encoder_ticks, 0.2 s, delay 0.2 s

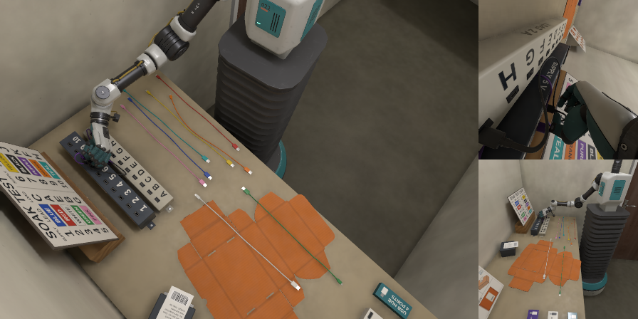R joints 26 21 63 86 -43 -147, 656 -306 919, 92 -12 -37, 15 99 5, 5, tips 17 32 107, 18 61 108, 7 44 74, -10 40 66, -22 39 59. Torso joints 458. Base. Camera 824 277 2041, -39 -13 -91, -54 84 11
2341,2290,2763,3029,1560,373,5,17,32,107,18,61,108,7,44,74,-10,40,66,-22,39,59,458,0,0,2048

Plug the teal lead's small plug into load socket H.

2240,2319,2969,2943,1573,543,3,17,32,106,18,60,108,6,44,74,-10,40,67,-21,39,59,458,0,0,2048
